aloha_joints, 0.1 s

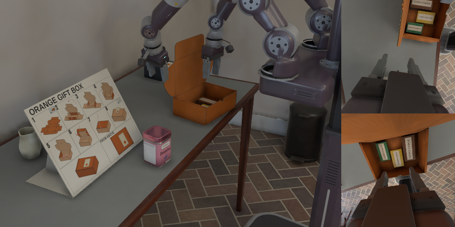R joints -28 30 26 94 -2 27 32, 426 -2 956, 5 1 -100, -5 -100 -1, 61. L joints 13 37 23 76 30 46 -129, 534 215 990, 10 -35 -93, -99 5 -12, 57. Torso joints 776. Base. Camera -436 1489 1579, 53 -74 -43, -81 -58 0
[0.227, 0.650, 0.408, 1.333, 0.529, 0.803, -2.252, 0.61, -0.482, 0.531, 0.447, 1.636, -0.037, 0.478, 0.560, 0.65, 0.776, 0.000, 0.000, 0.000]

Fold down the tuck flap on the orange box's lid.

[0.227, 0.648, 0.409, 1.335, 0.529, 0.802, -2.253, 0.61, -0.462, 0.462, 0.389, 1.626, -0.068, 0.587, 0.562, 0.65, 0.776, 0.000, 0.000, 0.000]
